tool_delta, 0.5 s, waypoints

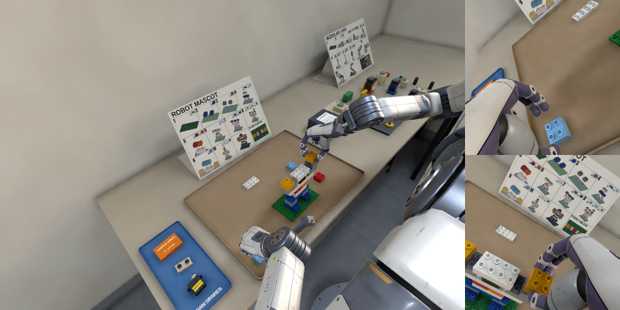R 217 593 614, -13 98 -12, -68 0 73, 26, tips 15 26 124, 24 67 125, 7 67 125, -10 42 56, -22 42 51. L 24 730 358, 0 100 1, 67 1 -74, 49, tips 15 -15 124, 23 -78 125, 6 -79 125, -10 -41 66, -21 -39 59. Base. Camera 784, -5 68 73, 100 8 0

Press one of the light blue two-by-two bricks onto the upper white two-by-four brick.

R499497508500500500485t503528490i498485495m498485494r500500500l501499501 L500501499500500500501t500500500i500500500m500499500r500500500l500500500 B500499500
